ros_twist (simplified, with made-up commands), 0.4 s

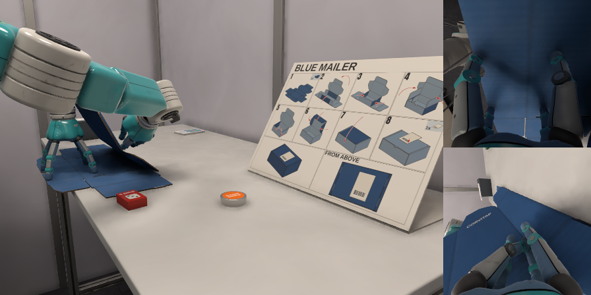R 499 -44 81, -13 86 -50, -63 -46 -63, 0, tips 0 18 113, 18 0 131, 0 20 130, -13 0 130. L 357 7 13, 0 0 -100, 70 71 0, 126, tips 0 73 124, 73 0 123, 0 -72 123, -72 0 123. Base. Camera 247 -930 244, 50 84 -21, 85 -52 -2

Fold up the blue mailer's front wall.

right_twist: {linear: {x: 0.122, y: -0.007, z: 0.052}, angular: {x: 0.29, y: 0.02, z: -0.45}}
right_gripper: {position: 0.000}
right_thumb: {thumb_x: 0.000, thumb_y: -0.003, thumb_z: 0.000}
right_index: {index_x: 0.000, index_y: 0.000, index_z: 0.000}
right_middle: {middle_x: 0.000, middle_y: 0.000, middle_z: 0.000}
right_ring: {ring_x: 0.000, ring_y: 0.000, ring_z: 0.000}
left_twist: {linear: {x: 0.000, y: 0.000, z: 0.000}, angular: {x: 0.00, y: 0.00, z: 0.00}}
left_gripper: {position: 0.117}
left_thumb: {thumb_x: 0.000, thumb_y: 0.000, thumb_z: 0.000}
left_index: {index_x: 0.000, index_y: 0.000, index_z: 0.000}
left_middle: {middle_x: 0.000, middle_y: 0.000, middle_z: 0.000}
left_ring: {ring_x: 0.000, ring_y: 0.000, ring_z: 0.000}
cmd_vel: {linear: {x: 0.000, y: 0.000}, angular: {z: 0.000}}
